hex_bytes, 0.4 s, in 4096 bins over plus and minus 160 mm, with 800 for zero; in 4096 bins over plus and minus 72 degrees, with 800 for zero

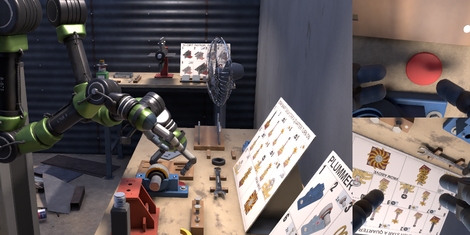R -10 358 1015, 69 70 17, -43 21 88, 60, tips 0 -39 146, 12 39 147, -12 38 147. L -11 516 1174, 1 100 0, 100 -1 -6, 48, tips 0 33 129, 12 -32 130, -12 -32 131. Base. Camera 1350, 0 27 96, 100 0 0

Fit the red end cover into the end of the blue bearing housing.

80080080080080080084A8008008008008008008008008007EA86993180B8068009EF800800800800800800800800800800800800
